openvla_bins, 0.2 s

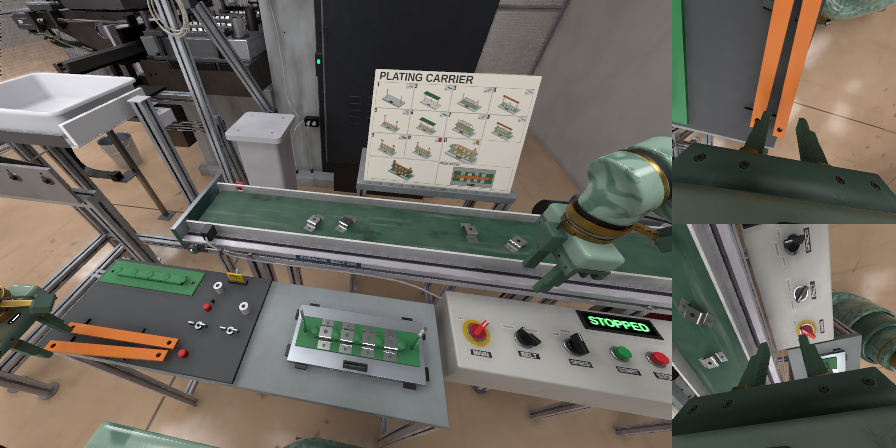R 360 90 442, 0 70 72, -16 71 -69, 41. L -560 231 489, 0 70 71, -8 71 -70, 36. Base. Head 9 46. Camera 1374, 0 -70 -72

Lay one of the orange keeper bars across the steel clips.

128 128 128 128 128 128 95 129 136 135 130 128 128 74 128 128 128 128 128
